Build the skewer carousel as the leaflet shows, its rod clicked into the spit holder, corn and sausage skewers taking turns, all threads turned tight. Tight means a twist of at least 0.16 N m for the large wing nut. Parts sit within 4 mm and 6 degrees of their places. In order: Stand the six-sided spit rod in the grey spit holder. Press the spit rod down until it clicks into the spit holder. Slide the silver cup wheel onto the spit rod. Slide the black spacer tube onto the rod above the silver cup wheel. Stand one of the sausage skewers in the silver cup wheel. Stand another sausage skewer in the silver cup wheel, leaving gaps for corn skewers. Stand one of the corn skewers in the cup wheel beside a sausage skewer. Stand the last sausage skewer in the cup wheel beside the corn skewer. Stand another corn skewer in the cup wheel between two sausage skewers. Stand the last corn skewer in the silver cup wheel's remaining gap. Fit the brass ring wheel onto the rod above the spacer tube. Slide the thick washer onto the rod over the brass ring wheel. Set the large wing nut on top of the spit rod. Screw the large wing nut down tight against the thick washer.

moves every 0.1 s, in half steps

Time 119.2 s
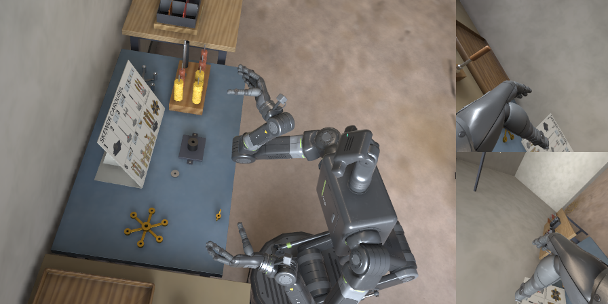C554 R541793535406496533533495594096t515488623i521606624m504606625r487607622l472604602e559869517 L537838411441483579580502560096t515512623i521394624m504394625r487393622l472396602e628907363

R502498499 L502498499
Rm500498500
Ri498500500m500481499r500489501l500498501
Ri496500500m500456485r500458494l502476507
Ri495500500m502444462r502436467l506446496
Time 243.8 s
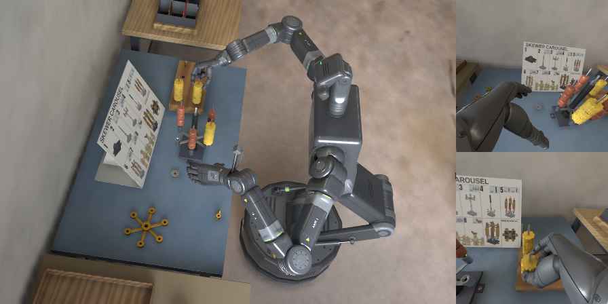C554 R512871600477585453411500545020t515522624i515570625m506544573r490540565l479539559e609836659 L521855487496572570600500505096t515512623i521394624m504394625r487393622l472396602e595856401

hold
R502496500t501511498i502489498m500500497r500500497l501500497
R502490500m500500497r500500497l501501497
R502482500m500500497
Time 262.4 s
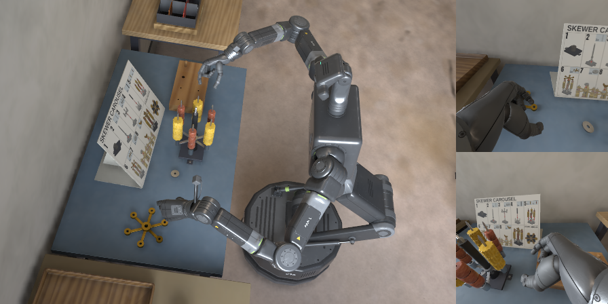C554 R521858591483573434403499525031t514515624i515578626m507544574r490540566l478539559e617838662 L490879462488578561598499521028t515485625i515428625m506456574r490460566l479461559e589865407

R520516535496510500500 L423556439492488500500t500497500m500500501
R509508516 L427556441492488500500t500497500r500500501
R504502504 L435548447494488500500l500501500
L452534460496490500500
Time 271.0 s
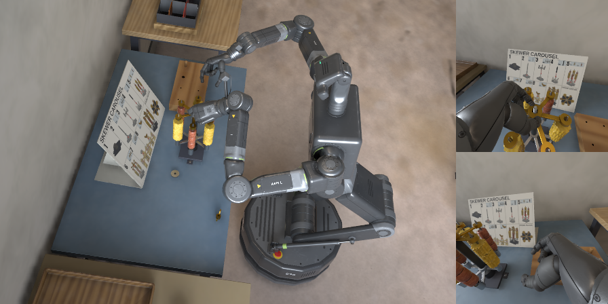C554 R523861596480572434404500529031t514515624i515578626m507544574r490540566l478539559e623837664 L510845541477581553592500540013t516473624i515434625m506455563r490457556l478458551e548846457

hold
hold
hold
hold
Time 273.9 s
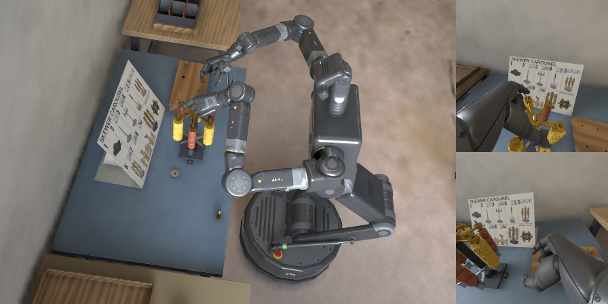C554 R523861596480572434404500529031t514515624i515578626m507544574r490540566l478539559e623837664 L510834541476581553592500540072t515512623i515394624m506456574r490459566l479461560e547838460

hold
L505496488498504500500t500495502i500505502
L509492478494510502500t500489502i500511502
L516488459488520503500t500489501i500511501
L519488445484528503500t500488500i500512498
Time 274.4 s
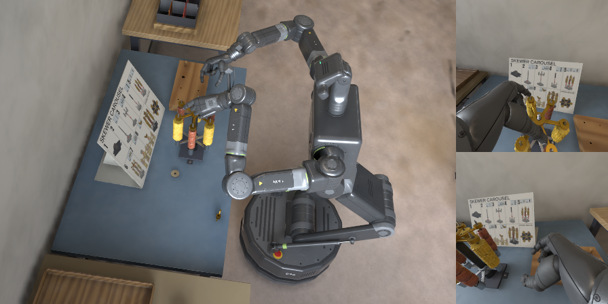C554 R523861596480572433404500529031t514515624i515578626m507544574r490540566l478539559e623837664 L511833538479583551594503534059t515504625i515404626m506456574r490459566l479461560e547838456

L511500437480534501500i500511492
L499520440478534501500i500513485
L483544445478536501500i501511484
L470564449478536503500t500496493i500503492
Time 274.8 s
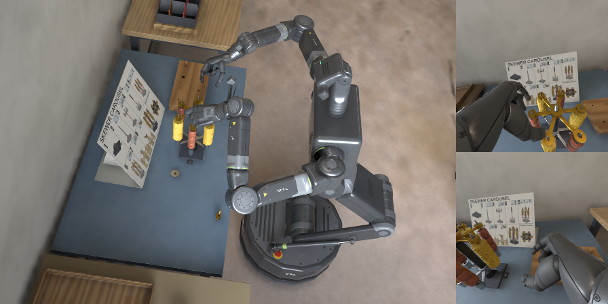C554 R523861596480572434404500529031t514515624i515578626m507544574r490540566l478539559e623837663 L512836526489590543599507511043t515496624i515421612m506456574r490459566l479461560e551840444

L460582454478536503500t501490486i501503496e529538445
L458596460478534503500t501489483e528538455
L460604468478534503500t500492491i500501499
L465610472478534503500t499499502i501504498m500500499r500500499l500500499
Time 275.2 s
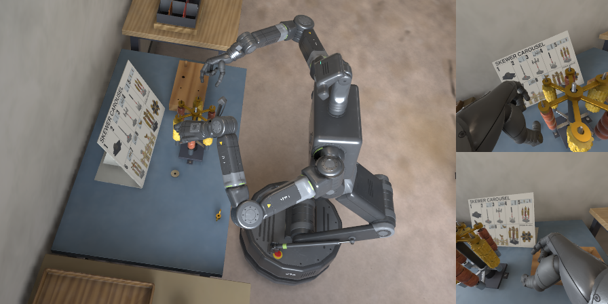C554 R523861596480572434404500529031t514515624i515578626m507544574r490540566l478539559e623837664 L504855518496595530599508486030t516485609i516423608m506456574r490459566l479461560e556848434

L467612476478536503500t500499498i500500499m500501500l500499500
L473612477478534503500t500499498i500502500
L475614479478534503500t500495496i500504500m500500498r500500498l501500498
L475614479478534503500t500499498i500499501m500500501r500500501l501500500
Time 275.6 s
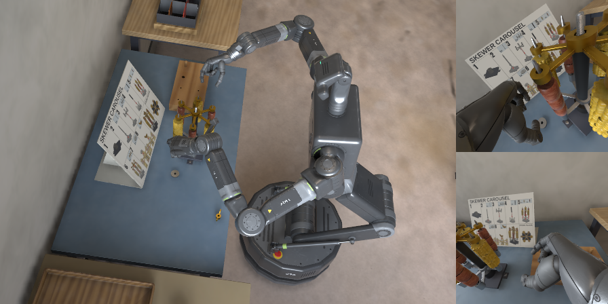C554 R523861596480572434404500529031t514515624i515578626m507544574r490540566l478539559e623837664 L498877513500599516592506462026t516483608i516426607m506457574r490459565l479461559e560856432

L475610481478534503500t500500498m500500501r500500501e508524504
L477604483480532503500l500500501e504520506
L483578487486524503500
L489552488490516502500
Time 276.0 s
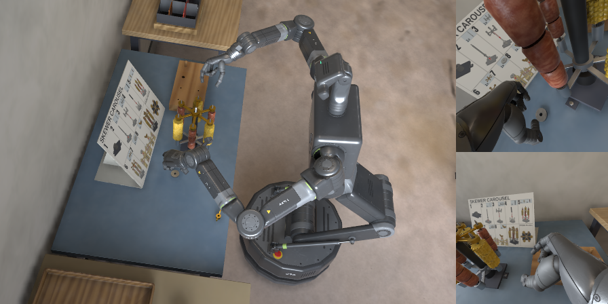C554 R523861596480572434404500529031t514515624i515578626m507544574r490540566l478539559e623837664 L494896510501600504583501445027t516482607i516424608m506457574r490460566l479461560e561861433

L496522494
hold
L502498500500500500500
hold
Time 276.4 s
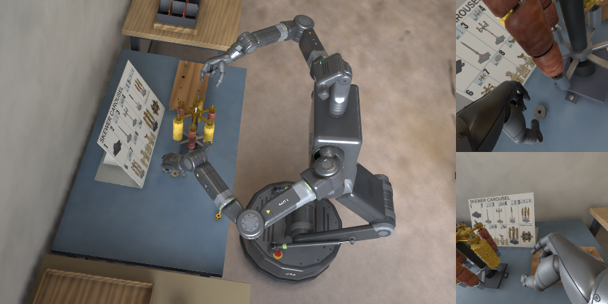C554 R523861596480572434404500529031t514515624i515578626m507544574r490540566l478539559e623837664 L492901509500600501580500440027t516483606i516424608m506457574r490460566l479461560e561862433

hold
L502508500
L504520500
L504534500498502500500
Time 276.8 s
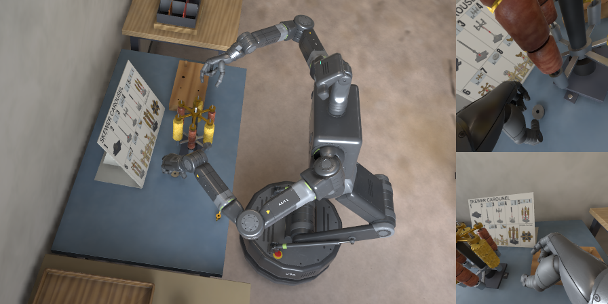C554 R523861596480572434404500529031t514515624i515578626m507544574r490540566l478539559e623837664 L493904509501600501580500440027t516483606i516424608m506457574r490460566l479461560e561862433

L502538500
L502532500
L502520500
L502508500
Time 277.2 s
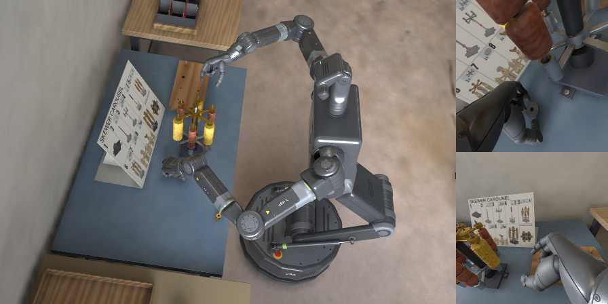C554 R523861596480572434404500529031t514515624i515578626m507544574r490540566l478539559e623837664 L493909509500600500580500440027t516483606i516424608m506457574r490460566l479461560e562865434

hold
hold
Lt500497500i500503500
Lt501495500i501505500
hold
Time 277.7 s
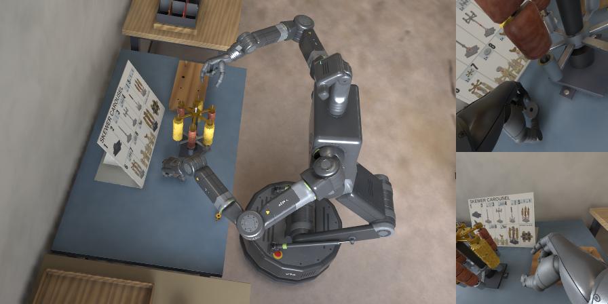C554 R523861596480572434404500529031t514515624i515578626m507544574r490540566l478539559e623837663 L493910509500600500580500440024t516480606i516426607m506457574r490460566l479461560e562865434

Lt501497500i501505501
Lt500498500i500504501
Li500504501
L502502498t500498500i500505500
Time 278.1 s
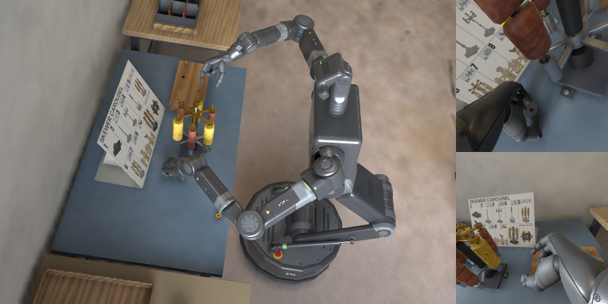C554 R523861596480572434404500529031t514515624i515578626m507544574r490540566l478539559e623837664 L493910509500600500580500440018t517477606i517431607m506457574r490460566l479461560e562865434

Lt500497500i500505500
L502504498t500500499i500501500
Lt500497499i500502499m500500498r500500498l500500499
L502506496t501494498i501505498m500500497r500500497l500500497
Lt501493498i501506498m500500497l501500497
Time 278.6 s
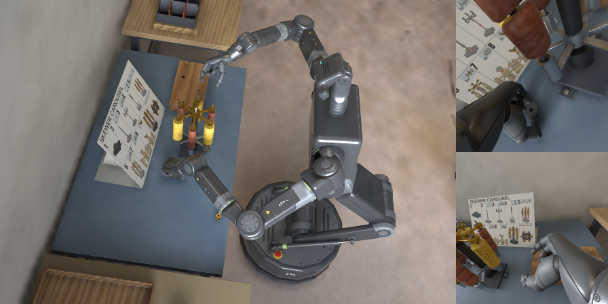C554 R523861596480572434404500529031t514515624i515578626m507544574r490540566l478539559e623837663 L493910509500600500580500440016t517476606i517433607m506457573r490460565l479461558e562865434

Lt501493498i501508498m500500497r500500497
L502504498m500500497r500500497l501499498
Lm500500497l501500498
Lm500500497r500500497l500500498
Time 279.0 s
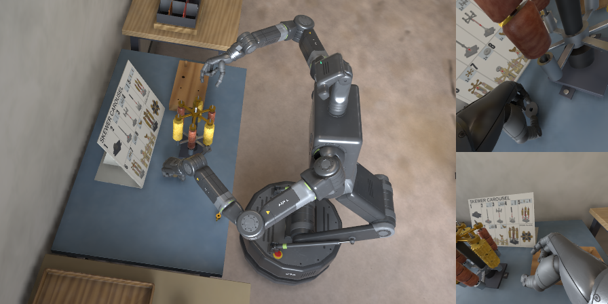C554 R524861596480572434404500529031t514515624i515578626m507544574r490540566l478539559e623837663 L493910509500600500580500440015t517475606i517433607m506457570r490460562l479460556e562865434

Lm500500497l500500498
hold
Lm500500497r500499497l500499498
hold
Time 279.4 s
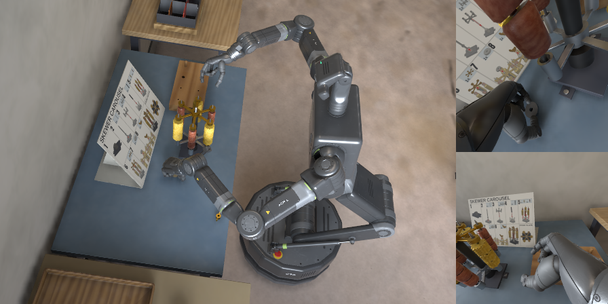C554 R523861596480572434404500529031t514515624i515578626m507544574r490540566l478539559e623837663 L493910509500600500580500440015t517475606i517433607m506457565r490459558l479460553e562865434

hold
L502486498m500499498r499499499l500499499
L502470498
L500438498
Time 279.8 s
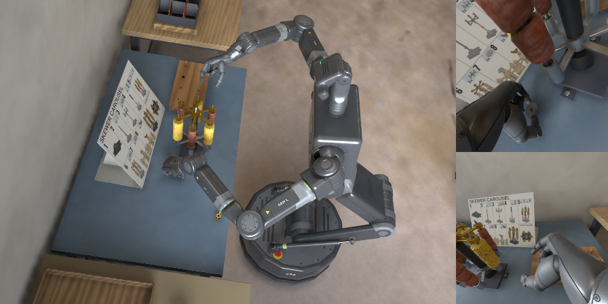C554 R523861596480572434404500529031t514515624i515578626m507544574r490540566l478539559e623837663 L493908509501600500580499440016t517475607i517433608m506456563r490458557l478459552e562865434

L502412498t500493497m500499499r500499499l500499499
L502390500
L502386500
L502386500
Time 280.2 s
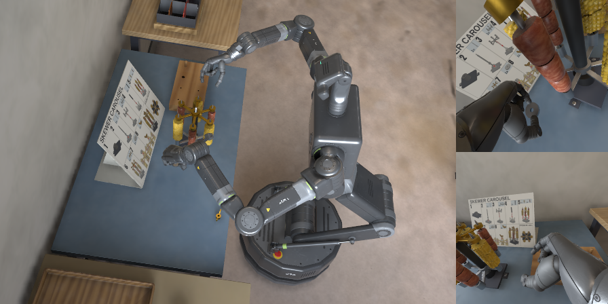C554 R523861596480572434404500529031t514515624i515578626m507544574r490540566l478539559e623837664 L493889509500600500580500440016t517475607i517433608m506455562r490458556l478458551e559857434

L502386502e480446509
L506388510e479444513
L511390518e479444521
L515392527
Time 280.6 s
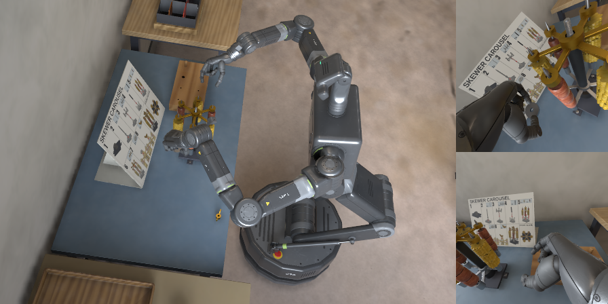C554 R523861596480572434404500529031t514515624i515578626m507544574r490540566l478539559e623837664 L494865512500600500580500440016t517475607i517433608m506455562r490458556l478458551e555847436

L520392539
L528400551500498500500
L533406561
L535422566
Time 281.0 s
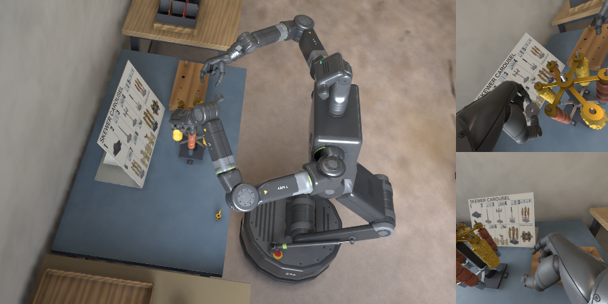C554 R523861596480572434404500529031t514515624i515578626m507544574r490540566l478539559e623837663 L499846522500600500580500440016t517475607i517433608m506455562r490458556l478458551e551836445

L539438574
L544462582
L544480582e487476557
L535494566
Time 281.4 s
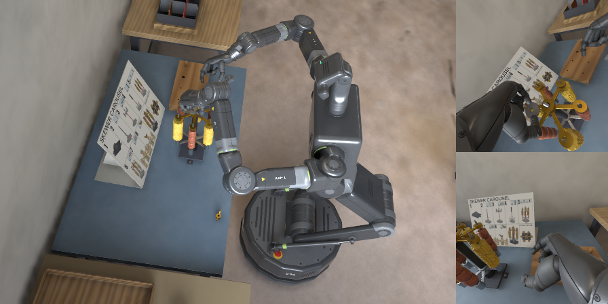C554 R523861596480572434404500529031t514515624i515578626m507544574r490540566l478539559e623837663 L507840538500600499580500440016t517475607i517433608m506455562r490458556l478458551e547830456

L524498545
L513500519
hold
hold
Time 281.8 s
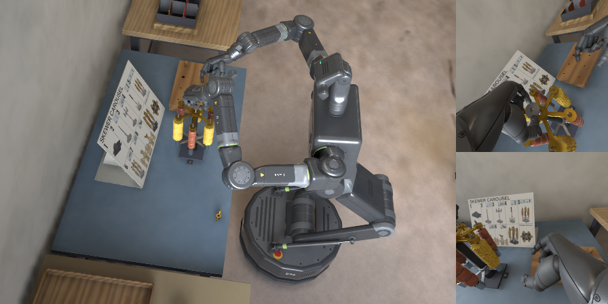C554 R523861596480572434404500529031t514515624i515578626m507544574r490540566l478539559e623837663 L509840542500600499580500441016t517475607i517433608m506455562r490458556l478458551e547829460

L502498498
hold
L502500500
L500504498
L500508498
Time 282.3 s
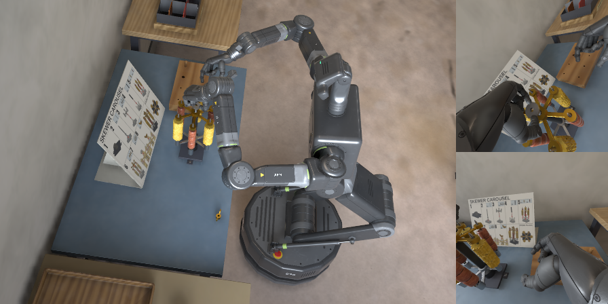C554 R523861596480572434404500529031t514515624i515578626m507544574r490540566l478539559e623837664 L509840542500600500580500440016t517475607i517433608m506455562r490458556l478458551e547829461

L500512498
L500512498
L500510498
L500508498
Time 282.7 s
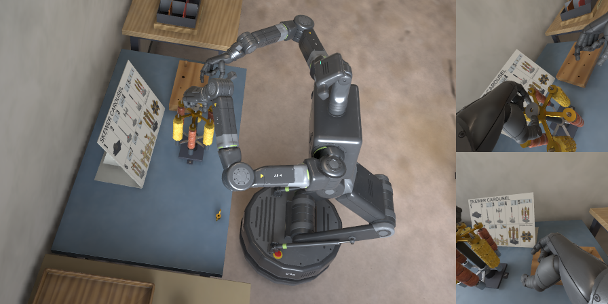C554 R524861596480572434404500529031t514515624i515578626m507544574r490540566l478539559e623837664 L509842542500600500580500440016t517475607i517433608m506455562r490458556l478458551e547830460

hold
hold
hold
L500502498
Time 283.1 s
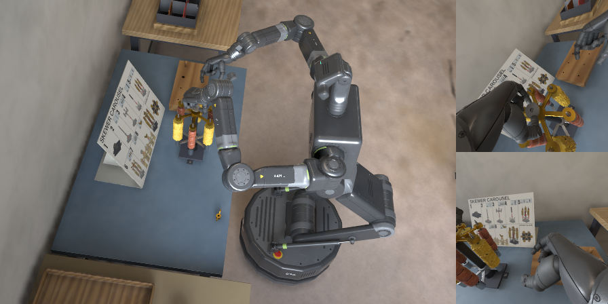C554 R523861596480572434404500529031t514515624i515578626m507544574r490540566l478539559e623837663 L509843542500600500580500440016t517475607i517433608m506455562r490458556l478458551e547831460

L500506498
L500512498
L500516498
L500518498
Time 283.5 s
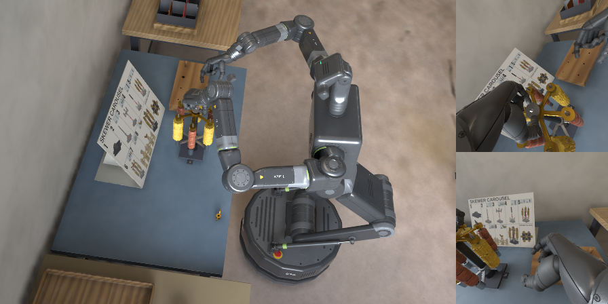C554 R523861596480572434404500529031t514515624i515578626m507544574r490540566l478539559e623837663 L509845542500600500580500440016t517475607i517433608m506455562r490458556l478458551e547832460

L500514498
hold
hold
L500502498t499495498i501506498
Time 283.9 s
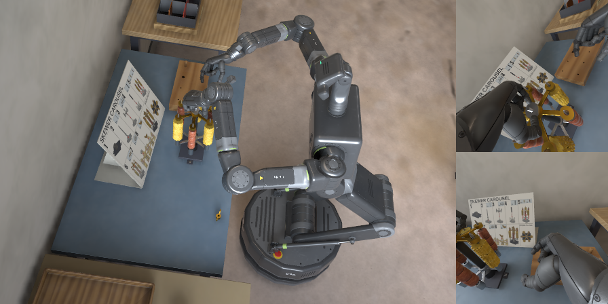C554 R524861596480572434404500529031t514515624i515578626m507544574r490540566l478539559e623837663 L509847542500600500580500440016t517475607i517433608m506455562r490458556l478458551e547833459

L500504498t500498499i501502499
L500502498t500501500i500499500
L500498498t500502500
L500488498t500503500i499498500
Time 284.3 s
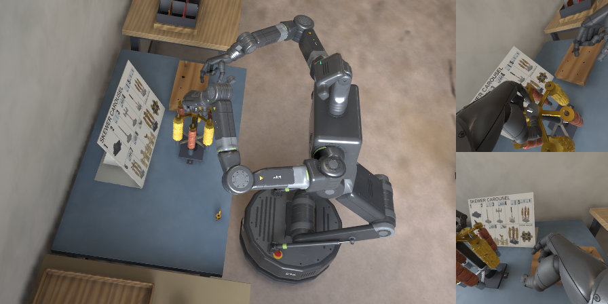C554 R523861596480572434404500529031t514515624i515578626m507544574r490540566l478539559e623837663 L509847543500600500580499440018t517476606i517432608m506455562r490458556l478458551e547834459

L502474498t500503500i500497500
L502454498t499505500i499493500m500501502r500501501l500501501
L504440498m500501506r500503503l501502504
L504444498r500502506l500501503
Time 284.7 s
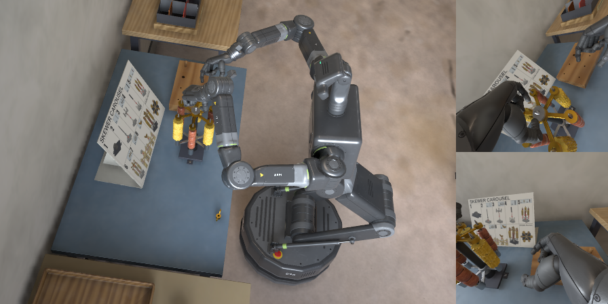C554 R523861596480572434404500529031t514515624i515578626m507544574r490540566l478539559e623837664 L509840543500600500580500441025t516481606i516426608m506456565r490459557l478459552e546829461

L502458498m500500506l501502505
L502478498m500500506l500500503
Lm500500505r500500502l500500503
L502498496m500500504r500500502l500500502
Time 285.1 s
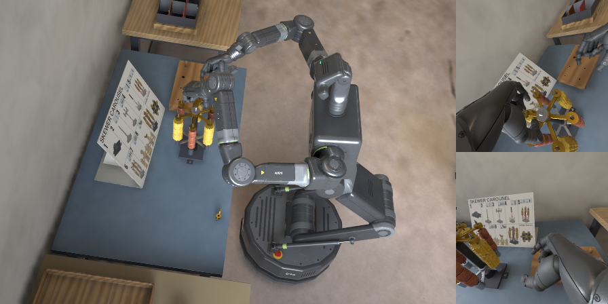C554 R523861596480572434404500529031t514515624i515578626m507544574r490540566l478539559e623837664 L509835543500600500580500440026t516482606i516425608m506456572r490460562l478460557e547826462

Lr500500502
Lr500500502
L502498498t500500501i500499502
Lt501504508i499493510
Lt501514516i498481516r500500501l500500501
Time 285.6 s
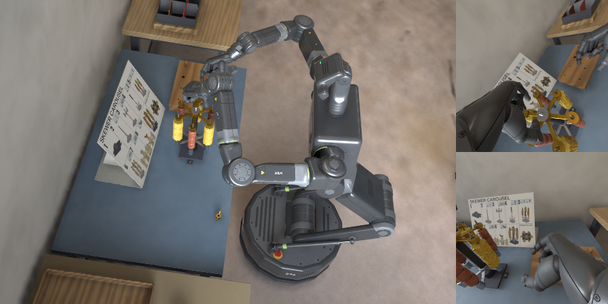C554 R523861596480572434404500529031t514515624i515578626m507544574r490540566l478539559e623837663 L509835543500600500580500440031t517484611i515420615m506456574r490460565l478460558e547826462

Lt500524515i499476513
Lt499525509i500481506r500500501
Lt500517502i501489500l501501501
Lt499507499i501495499
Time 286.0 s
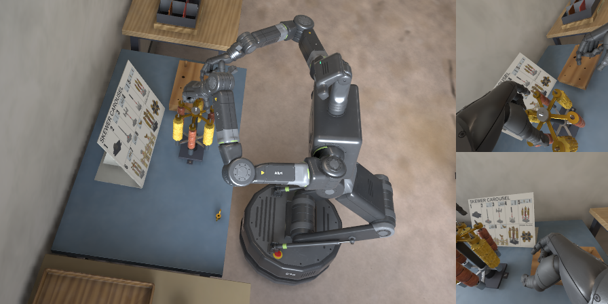C554 R523861596480572434404500529031t514515624i515578626m507544574r490540566l478539559e623837664 L509835543500600500580500440069t517511624i515396624m506456574r490460566l478461559e547826462

Lt499503499
hold
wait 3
L507496484502498500500t500492502i500509502
L512496465504496500500t500486502i500515502
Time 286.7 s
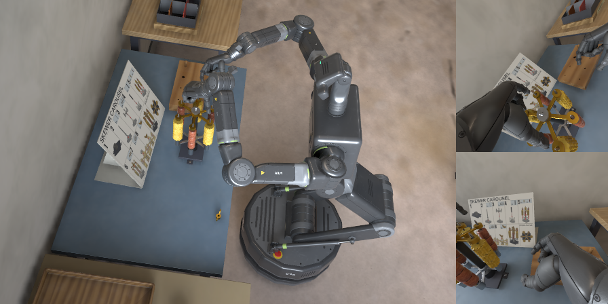C554 R523861596480572433404500529031t514515624i515578626m507544574r490540566l478539559e623837664 L509835542500600500581500441070t516511623i515396624m506456574r490460566l479461560e547826462

L521494435506494498500t500484501i500517501e511508439
L530492413508492496500t499488500i499513500
L537490394510492496500t499490500i499512500
L541492390510492496500t500488500i500513500
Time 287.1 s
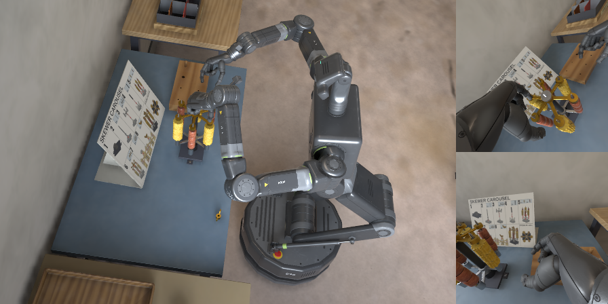C554 R523861596480572433404500529031t514515624i515578626m507544574r490540566l478539559e623837663 L514834527502600505583501445044t515494624i515415625m506456574r490460566l479461560e550829447

L539496390510490496500t500487500i500512500
L537502394510490494500t500489500i500510500
L535516400510490494500t500491500i500505500
L534532408510492494500t500501500
